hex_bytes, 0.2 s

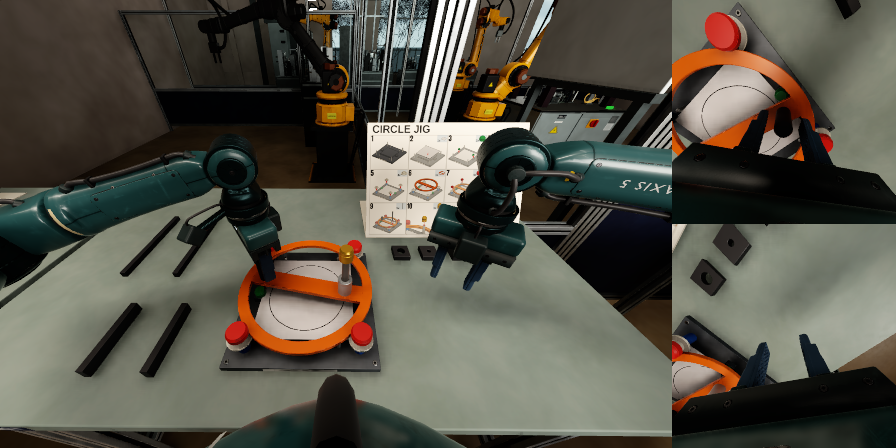R 201 310 252, 0 100 0, 86 0 -51, 43. L -139 329 291, 0 100 0, -59 0 81, 44. Base. Head 0 38. Camera 1264, 0 61 79, 100 0 0

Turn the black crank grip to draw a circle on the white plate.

8008008008008008009C08008008008008008008A7800800800800800
